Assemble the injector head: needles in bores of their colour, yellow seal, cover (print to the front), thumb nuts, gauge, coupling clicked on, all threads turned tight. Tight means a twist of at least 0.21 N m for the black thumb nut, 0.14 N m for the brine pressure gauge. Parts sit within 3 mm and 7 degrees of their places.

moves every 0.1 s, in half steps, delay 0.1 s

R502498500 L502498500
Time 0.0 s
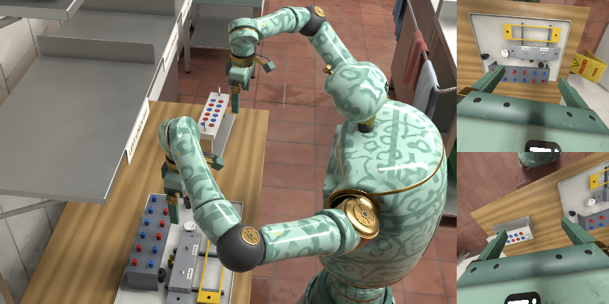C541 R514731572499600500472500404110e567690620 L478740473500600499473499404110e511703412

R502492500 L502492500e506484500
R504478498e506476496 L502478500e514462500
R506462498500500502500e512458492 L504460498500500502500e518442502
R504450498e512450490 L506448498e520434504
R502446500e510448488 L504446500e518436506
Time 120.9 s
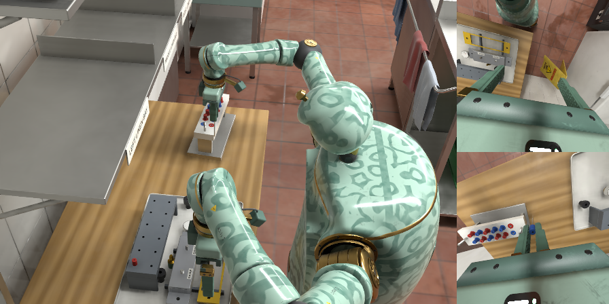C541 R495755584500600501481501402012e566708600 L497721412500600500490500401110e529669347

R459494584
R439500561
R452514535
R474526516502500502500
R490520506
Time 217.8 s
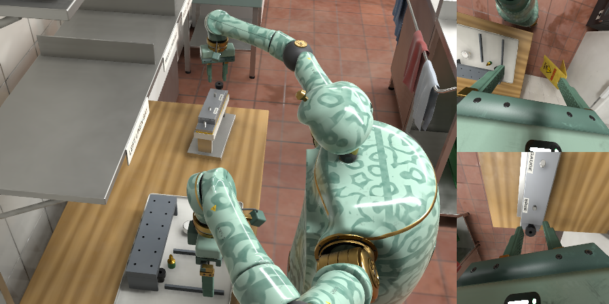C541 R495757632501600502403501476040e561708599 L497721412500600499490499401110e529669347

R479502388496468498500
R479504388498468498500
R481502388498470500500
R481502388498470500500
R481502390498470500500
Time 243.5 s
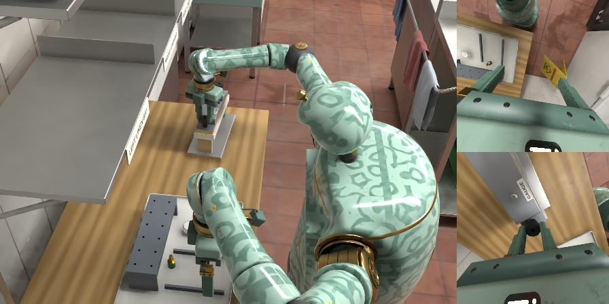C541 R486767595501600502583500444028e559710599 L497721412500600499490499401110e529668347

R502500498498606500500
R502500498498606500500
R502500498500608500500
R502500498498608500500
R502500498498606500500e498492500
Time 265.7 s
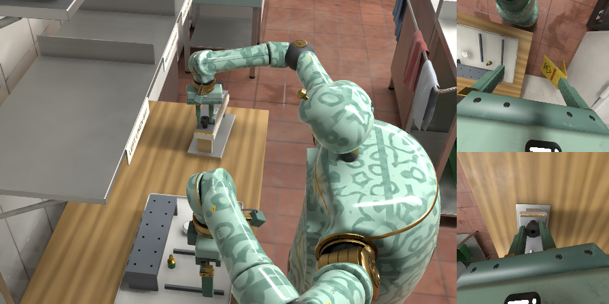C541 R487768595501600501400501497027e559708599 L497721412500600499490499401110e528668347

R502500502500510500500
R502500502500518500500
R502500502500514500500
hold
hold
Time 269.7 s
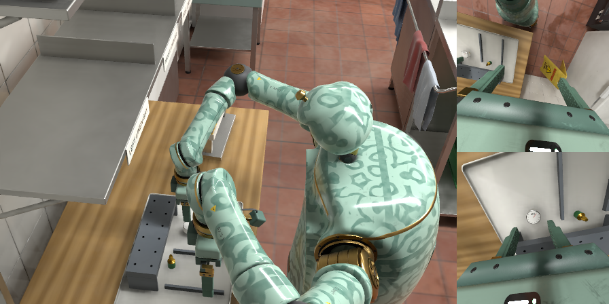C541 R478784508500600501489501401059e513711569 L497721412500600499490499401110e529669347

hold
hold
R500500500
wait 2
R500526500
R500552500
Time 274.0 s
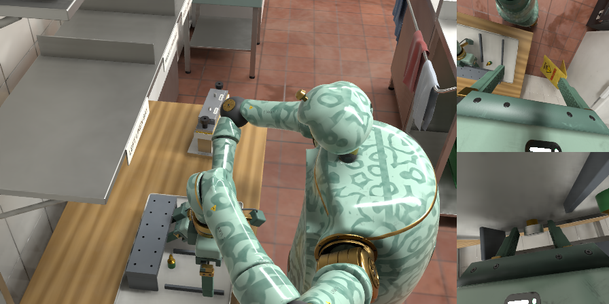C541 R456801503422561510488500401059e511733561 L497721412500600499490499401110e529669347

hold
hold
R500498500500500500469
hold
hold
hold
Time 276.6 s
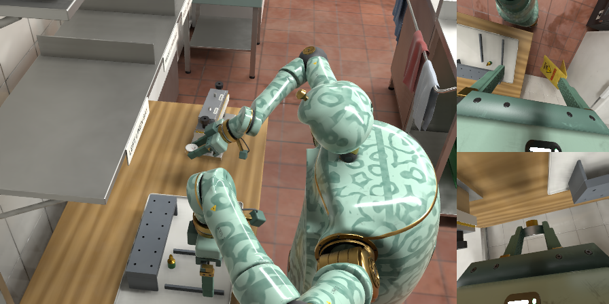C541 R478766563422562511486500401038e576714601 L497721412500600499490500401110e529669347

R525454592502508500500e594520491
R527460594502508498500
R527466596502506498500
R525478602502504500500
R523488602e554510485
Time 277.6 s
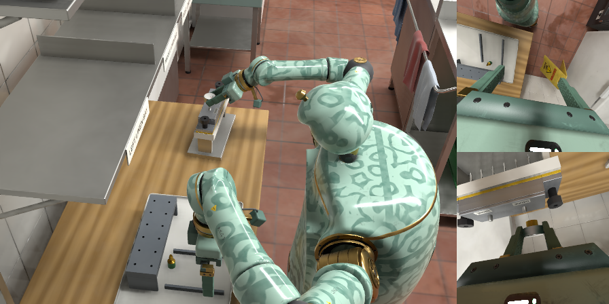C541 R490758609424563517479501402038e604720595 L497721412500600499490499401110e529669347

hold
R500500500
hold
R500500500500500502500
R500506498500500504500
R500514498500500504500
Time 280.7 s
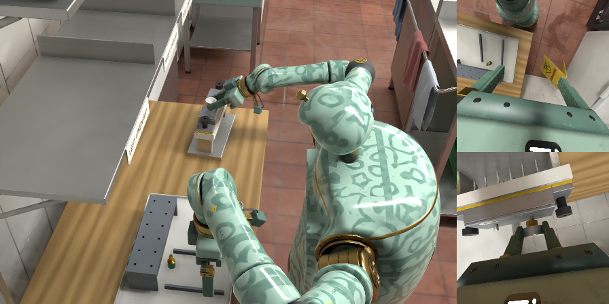C541 R491763611422560518479502402038e605720595 L498721412500600499490499401110e529669347

R500496498e500504500
R500484498e500504500
R500482500
hold
hold
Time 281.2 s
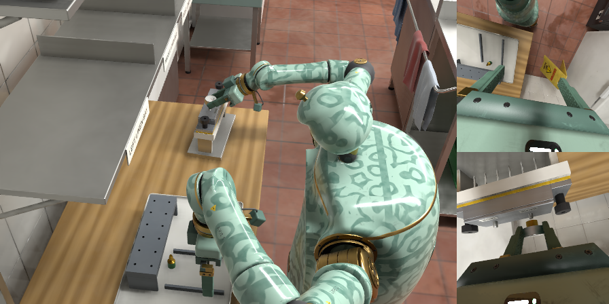C541 R491761611423561518479502402038e605721595 L497721412500600499490499401110e529669347

hold
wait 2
R500496498
R498498498
R498506500
R498514500
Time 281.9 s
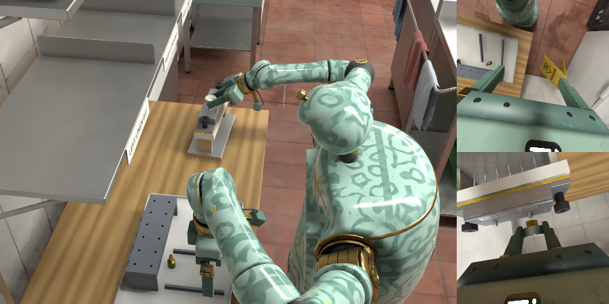C541 R491761611423561518479502402038e605721595 L497721412500600499490499401110e529669347

R500516500
R500514500
R502510500
hold
hold
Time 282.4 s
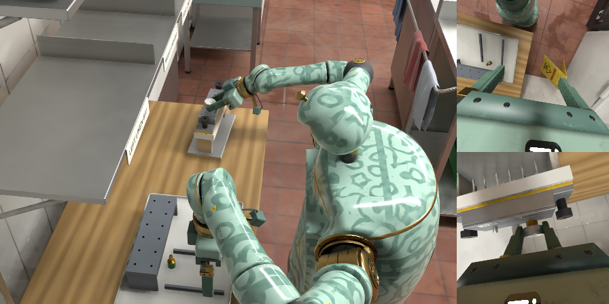C541 R490764611423561518479502402038e605721595 L497721412500600499490499401110e529669347

R502500498502500500514
hold
hold
hold
R500500500498500498500
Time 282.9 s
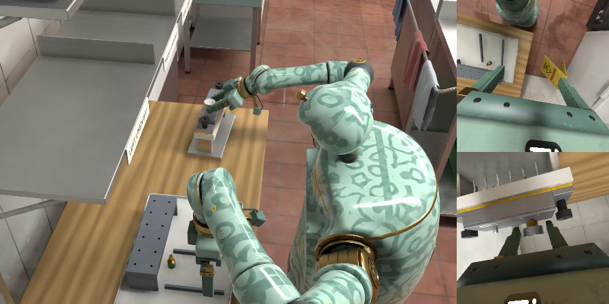C541 R490764611423561518479502402052e605721595 L497721412500600499490499401110e529669347

R500500500498500492500
R500500500496500484500
R500502502494500474500
R498502502494500468500
R498500500494500466500
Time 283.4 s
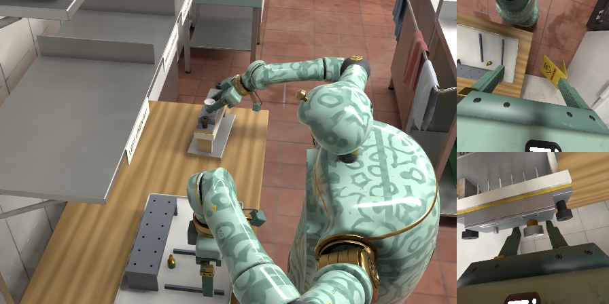C541 R490765611430570516479502402052e601718597 L498721412500600499490499401110e529669347

R500500498492500466500
R502500498492500466500
R502500500492502466500
R500498500492502466500
R500498500494500466500
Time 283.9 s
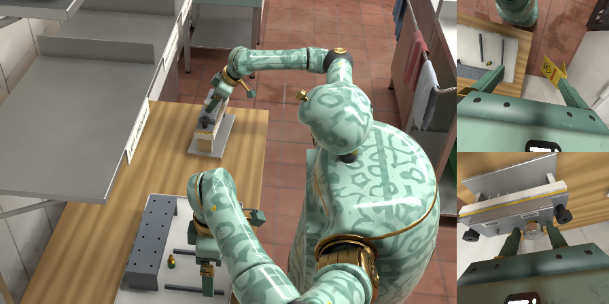C541 R490765611456589511478501402052e587714600 L497721412500600499490499401110e529669347

R502498500494500466500
R502496500494500466500
R502496500492500466500
R502496500492500468500
R502496500496500474500e450486495
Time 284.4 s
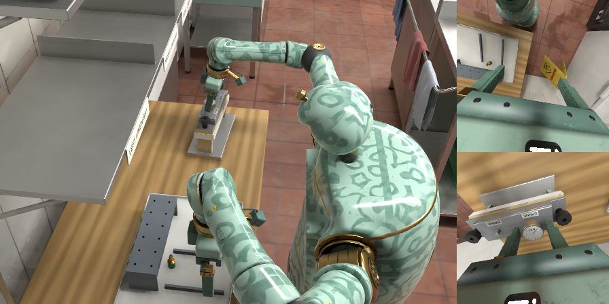C541 R490764611490599503478501402052e567711600 L497721412500600499490499401110e529669347

R502496500498496482500
R502496500500476490500
R502500500500450496500
R500500500500424500500
R500500500500404500500
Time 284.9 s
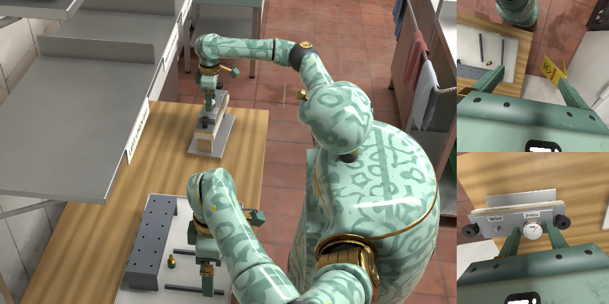C541 R491764611502600501498501400052e562710600 L497721412500600499490499401110e529669347

R502498500500396500500
R502498500500394500500
R502500500500394502500
R500500500500394502500
R500500500500394500500e502498500
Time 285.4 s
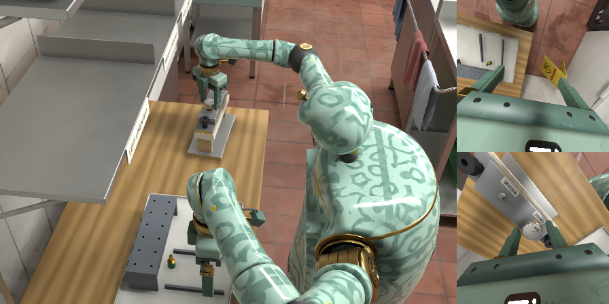C541 R491764611501600501581500441052e562711600 L497721412500600499490499401110e529669347

R500498500500394500500
R500498498500394500500
R502500500500394500500
R502500500500394500500
R500498500500394500500
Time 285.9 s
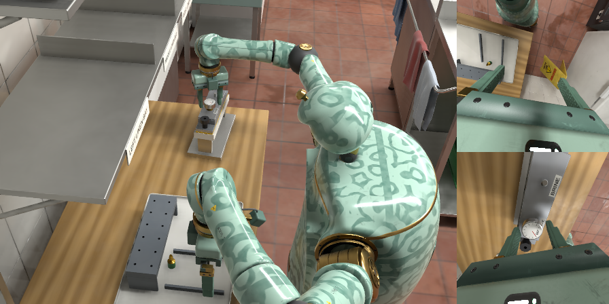C541 R491764611501600501589498546052e562712600 L497721412500600499490499401110e529669347

R500498500500394502500
R500500500500394502500
R502500500500394500500
R502498500500398500500e500494502
R500498500500416500500
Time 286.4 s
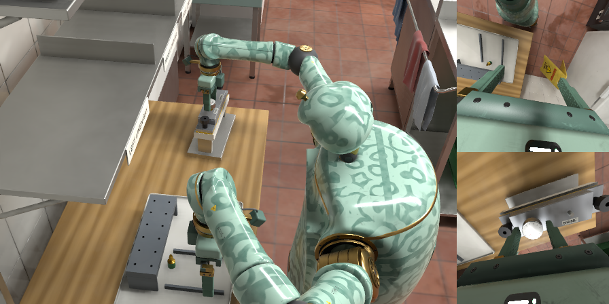C541 R491764611502600501509499600052e562712600 L497721412500600499490499401110e529669347

R500498500500436500500
R500500500500464500500
hold
hold
hold
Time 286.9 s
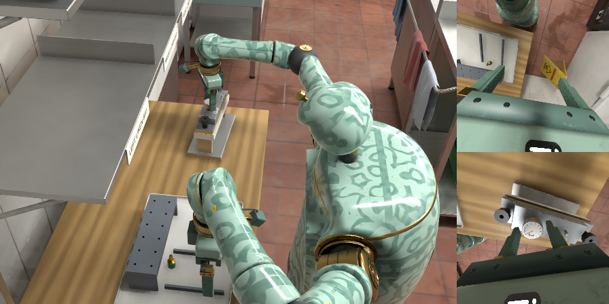C541 R490764611501600501469499595052e562712600 L497721412500600499490499401110e529669347

R500498500500500500476
hold
hold
hold
R500500500500504500500
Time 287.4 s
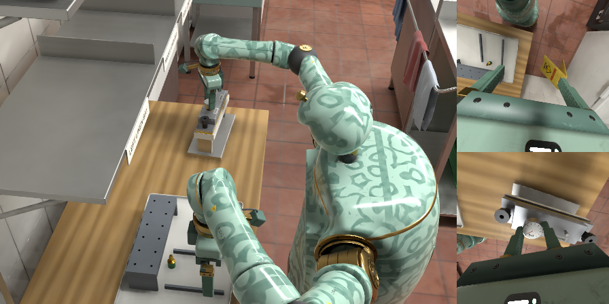C541 R490764611501600501470499595038e562712600 L497721412500600499490499401110e529669347

R500500500500526500500
R500500500500550500500
R500500500500576500500
R500500500500596500500
R500500500500604500500
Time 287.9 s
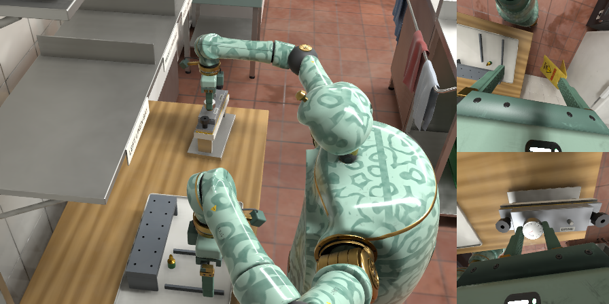C541 R490764611501600501524499597038e562712600 L497721412500600499490499401110e529669347

R500500500500606500500
R500500500500606500500
R500500500500606500500
R502500500500606500500
R502500500500606500500
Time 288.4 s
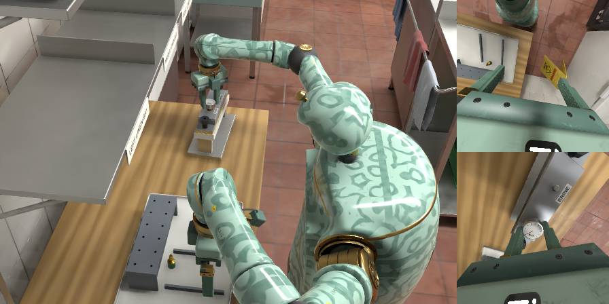C541 R490764611501600501595499532038e562712600 L497721412500600499490499401110e529669347

R502500500500606500500e500488502
R502500500500606500500
R502500500500608500500
R502500500500606500500
R502500500500606500500
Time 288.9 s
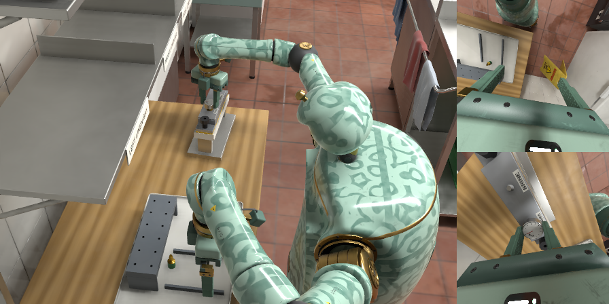C541 R490764611501600501583500444038e562710600 L497721412500600499490499401110e529669347

R502500500500606500500
R502500500500606500500
R502500500500606500500
R504500500500606500500
R504500500500606500500
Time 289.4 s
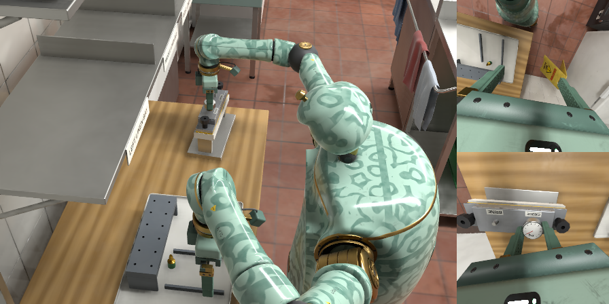C541 R490764611501600501498501400038e562710600 L497721412500600499490499401110e529669347

R504500500500606498500
R504502498500606500500e498492502
R502502498500606500500
R502502498498606498500
R502502498498606500500
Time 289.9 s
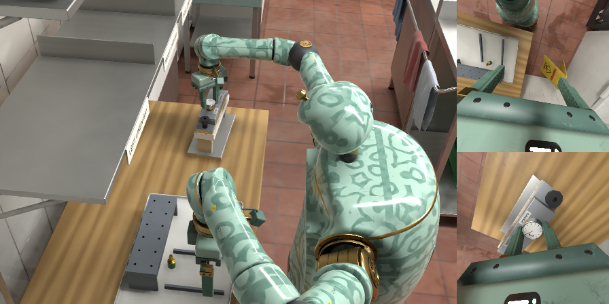C541 R490764611501600501409502458038e562709600 L497721412500600499490499401110e529669347

R502502498500606500500
R502502498498606500500
R502502498498602500500
R502502498500586500500
R502502498500564500500
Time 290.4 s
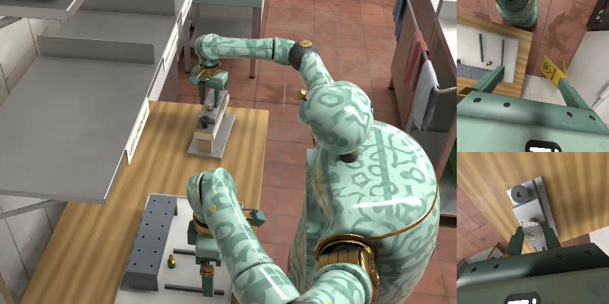C541 R490764611501600501409500542038e562709600 L497721412500600499490499401110e529669347

R502502498500536500500
R502502498500512500514
hold
hold
hold
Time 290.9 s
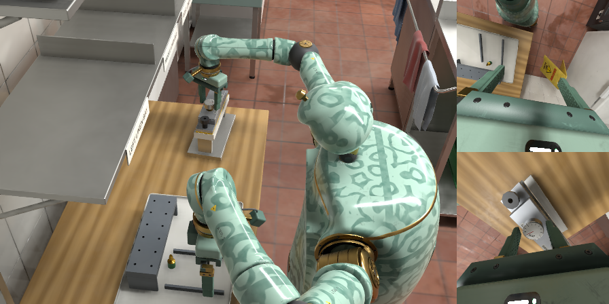C541 R490764611501600501421500562052e562709600 L497721412500600499490499401110e529669347

R500498500500496500500
R500498500500476500500e498494502
R500498498500450500500
R500498500500422500500
R502500500500402500500
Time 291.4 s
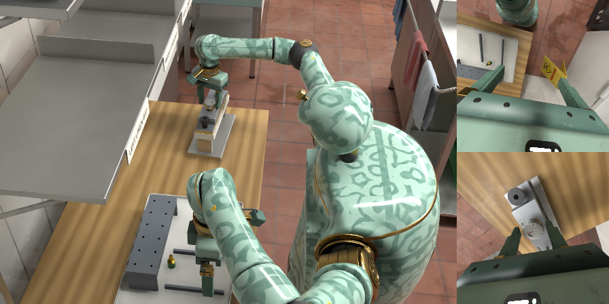C541 R490764611501600501408501539052e562708600 L497721412500600499490499401110e529669347

R500500500500396500500
R500500500500394500500
R500498500500394500500
R502498500500394500500
R502500500500394500500
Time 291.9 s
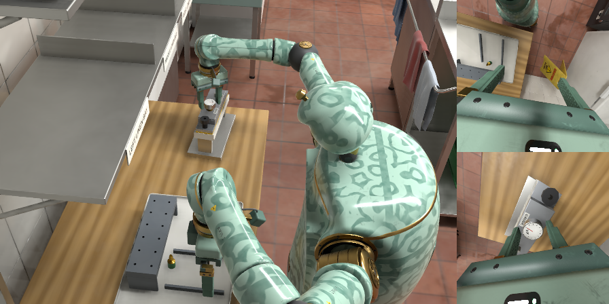C541 R490764611501600501417502444052e562709600 L497721412500600499490499401110e529669347

R500500500500394500500e498494502
R500498500500394500500
R500496500500392500500
R502500500500392500500
R502500500500394500500
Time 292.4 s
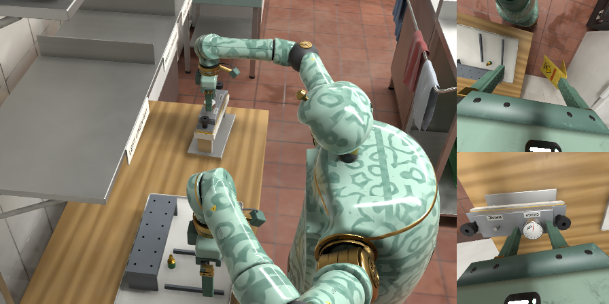C541 R490764611501600501514501401052e562710600 L497721412500600499490499401110e529669347

R502500500500394500500
R500498500500394500500
R500498500500394500500
R500500498500394500500
R500500500500394500500
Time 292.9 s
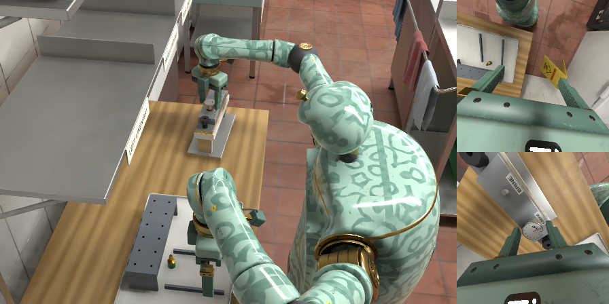C541 R490764611501600501591499459052e562711600 L497721412500600499490499401110e529669347

R502498500500394500500
R502498500500394502500
R500500500500394502500e502496502
R500500500500394500500
R500498500500394500500
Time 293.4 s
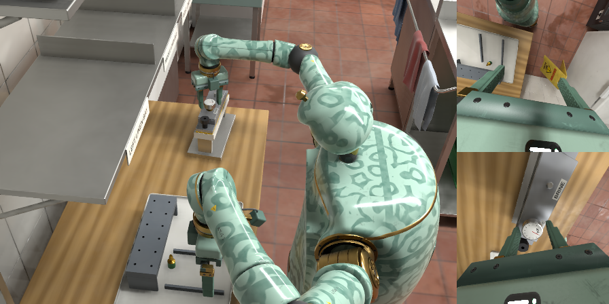C541 R490764611501600501588498547052e562711600 L498721412500600499490499401110e529669347

R502500500500394500500
R500498500500394502500
R500498500500394502500
R502500500500396500500
R502500500500414500500
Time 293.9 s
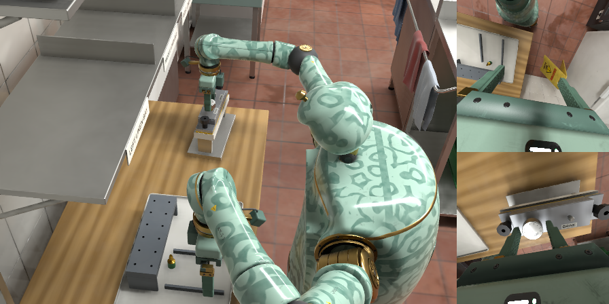C541 R490764611501600501498499600052e562713600 L497721412500600499490499401110e529669347

R500498500500436500500
R500498500500464500500
hold
hold
R500498500500500500476
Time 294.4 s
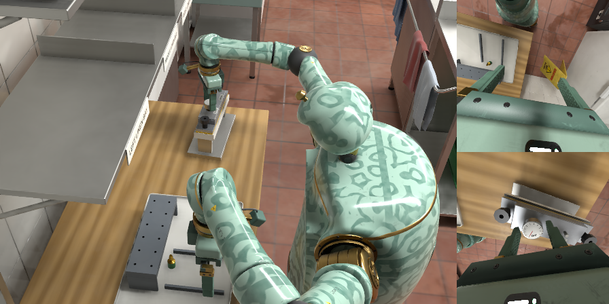C541 R490764611501600501468500595052e562713600 L497721412500600499490499401110e529669347

hold
hold
R502500500
R502500500500506500500
R502500500500526500500
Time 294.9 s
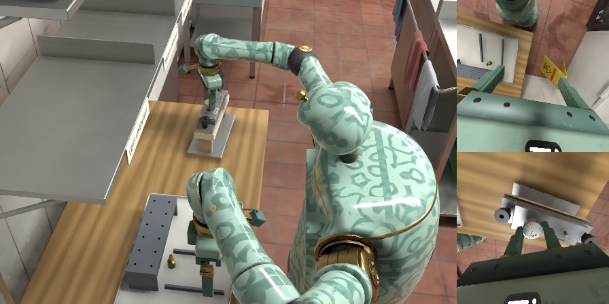C541 R490764611501600501469500595038e562713600 L497721412500600499490499401110e529669347

R500500500500550500500
R500500500500576500500
R500500500502596500500e504494500
R502500500500604500500
R502500500500606500500
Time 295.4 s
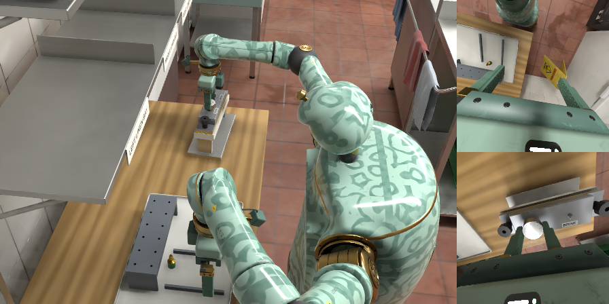C541 R490764611501600501532499595038e562713600 L497721412500600499490499401110e529669347

R502500500500606500500
R502500500500606500500
R502500500500608498500
R502500500500608498500e500492500
R502500500500606500500
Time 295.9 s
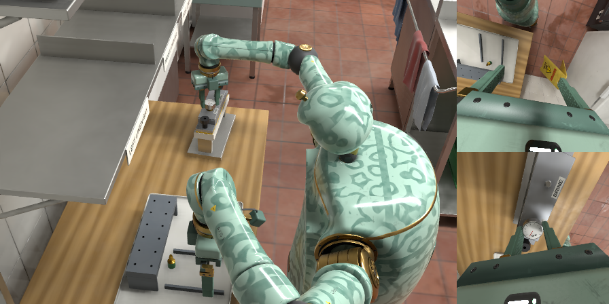C541 R490764611501600501599499513038e562711600 L497721412500600499490499401110e529669347

R502500500500606498500
R502500500500606498500
R502500500500606500500
R502500500500606498500
R502500500500606498500
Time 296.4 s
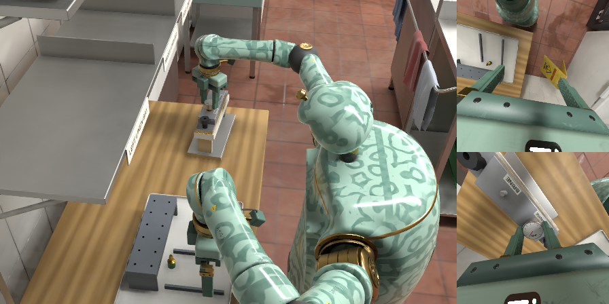C541 R490764611501600501564500423038e562711600 L497721412500600499490499401110e529669347

R502500500500606500500
R502500500498606500500e500490500 Le500500502
R502500500498606500500
R502500500498608500500
R502502500498608500500
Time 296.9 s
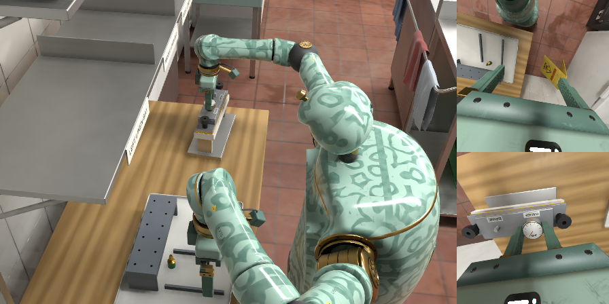C541 R490764611501600502479502402038e562709600 L497721412500600499490499401110e529669347

R502502498498606500500
R502502498498606500500
R502502498498606500500
R502502498498606500500
R502502498498606500500
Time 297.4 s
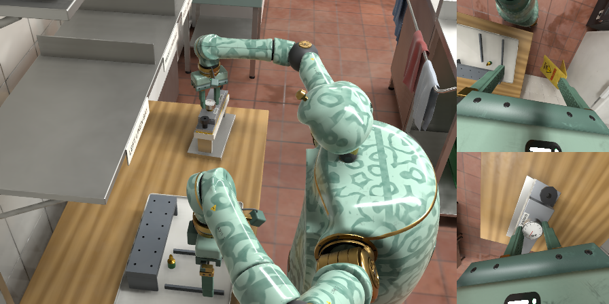C541 R490764611501600502406502466038e562709600 L497721412500600499490499401110e529669347

R502502498500606500500
R502502498500604500500e502490500 Le500500500
R502502498498588500500
R502502498500564500500
R502502498500534500500
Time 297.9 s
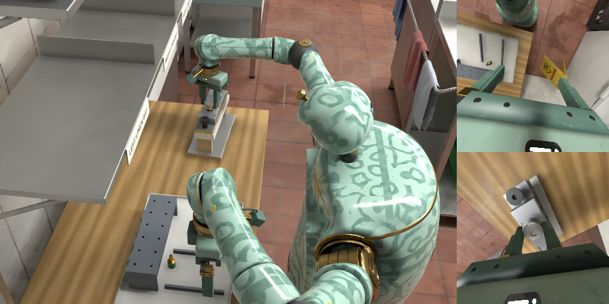C541 R490764611502600502418500557038e562708600 L497721412500600499490499401110e529669347

R502502498500512500514
hold
hold
R500498500
R500498500500496502500
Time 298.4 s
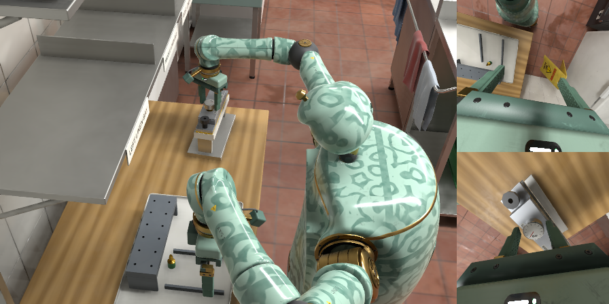C541 R491764611502600501421500561052e562708600 L497721412500600499490499401110e529669347

R500498500500474502500
R500498500500450500500
R500498500500424500500
R500500500500402500500
R502500500500394500500
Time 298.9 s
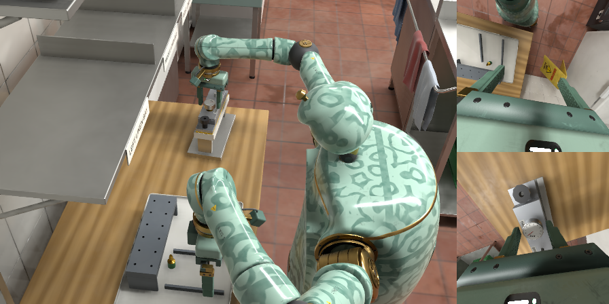C541 R490764611501600501402501521052e562708600 L497721412500600499490499401110e529669347

R502500500500394500500
R502498500500394500500
R500498500500394500500
R500500498500394500500
R500500498500394500500
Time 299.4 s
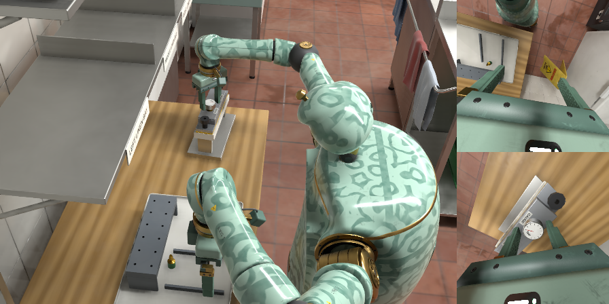C541 R490764611501600501431501428052e562710600 L497721412500600499490499401110e529669347

R500500500500394500500e498494502
R502498500500394500500
R500498500500394500500
R502500500500394500500
R500498500500394500500
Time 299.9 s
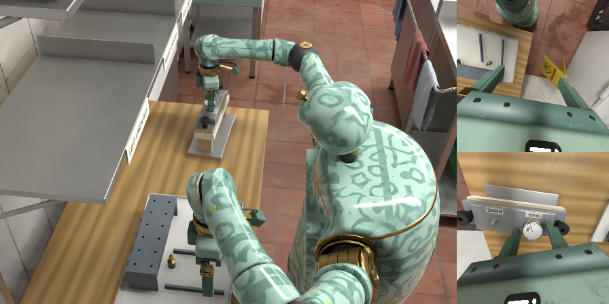C541 R490764611501600501534500406052e562710600 L497721412500600499490499401110e529669347

R502498500502392500500
R500500500500392500500
R500500500500394500500
R500500500500394500500
R502498500500394500500
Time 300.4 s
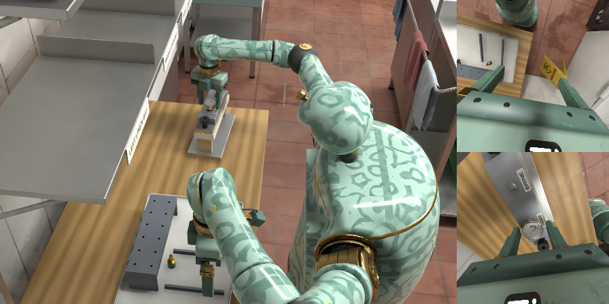C541 R490764611502600501598499479052e562711600 L497721412500600499490499401110e529669347

R502498500500394502500
R502500500500394502500
R500500500500394500500e500496500
R500498500500394500500
R500498500500394500500
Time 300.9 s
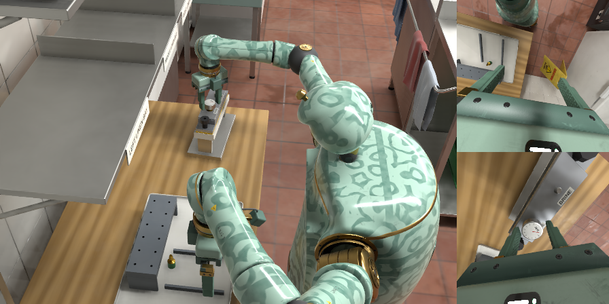C541 R490764611501600501570498571052e562712600 L497721412500600499490499401110e529668347

R502500500500394500500
R500498500500394500500
R500498500500398500500
R500500500500414500500
R502500500500436500500
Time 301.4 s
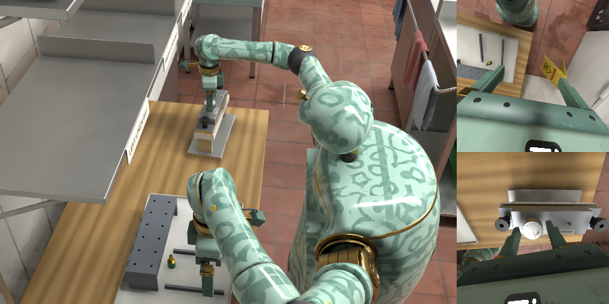C541 R490764611502600501483499599052e562713600 L497721412500600499490499401110e529668347

R502498500500464500500
hold
hold
R500500500
R500500500500500502476
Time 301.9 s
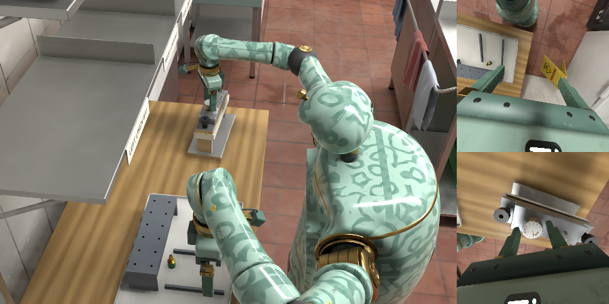C541 R490764611502600501468499595052e562713600 L497721412500600499490499401110e529668347

hold
hold
hold
R500498500500504500500
R500498500500526500500
R500498500500550500500
